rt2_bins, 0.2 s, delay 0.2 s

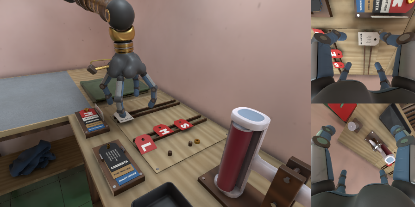R 645 -424 317, 0 0 -100, 0 100 0, 195, tips 0 -110 179, 109 0 179, 0 109 179, -109 0 179. L 509 146 77, 7 0 -100, -76 64 -5, 133, tips 0 76 179, 76 0 179, 0 -76 179, -76 0 179. Camera 304 -397 365, 44 77 -45, 87 -48 3

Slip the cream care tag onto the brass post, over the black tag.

0 128 128 128 128 128 128 0 128 128 128 128 128 128 128 128 128 128 128 128 132 131 122 128 123 128 82 128 128 128 128 128 128 128 128 128 128 128 128
